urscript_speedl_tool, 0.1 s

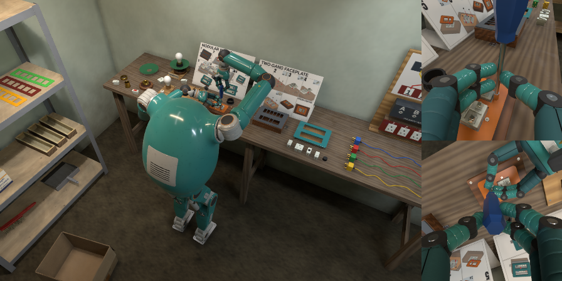R 69 1134 1495, -2 100 6, -64 -6 77, 12, tips 0 -15 145, 12 17 146, -12 12 146. L 54 1256 1506, 94 33 -12, -12 1 -99, 3, tips 0 18 146, 12 -2 145, -12 -2 145. Base. Camera 2171, 0 73 68, 100 0 0

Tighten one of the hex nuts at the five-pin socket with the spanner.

speedl(in_tool([0.000, 0.000, 0.000, -0.01, -0.01, 0.48]), a=5) # right
rq_move(255) # right
set_thumb([0.000, 0.000, 0.000]) # right
set_index([0.000, 0.000, 0.000]) # right
set_middle([0.000, 0.000, 0.000]) # right
speedl(in_tool([0.000, 0.000, 0.000, 0.00, 0.00, 0.00]), a=5) # left
rq_move(255) # left
set_thumb([0.000, 0.000, 0.000]) # left
set_index([0.000, 0.000, 0.000]) # left
set_middle([0.000, 0.000, 0.000]) # left
set_base([0.000, 0.000, 0.00])
